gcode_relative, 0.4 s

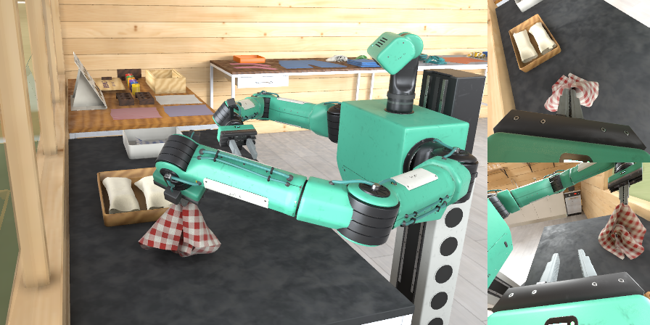R 452 -149 194, 1 94 -34, 100 -1 0, 38. L 696 98 185, -18 -66 -73, -76 57 -33, 2. Base. Camera 921 1135 649, -32 -89 -33, -94 33 2

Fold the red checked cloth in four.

T2 G91 G1 X-22.0 Y3.7 Z45.3 A0.8 B-11.6 C-11.5 S0.0
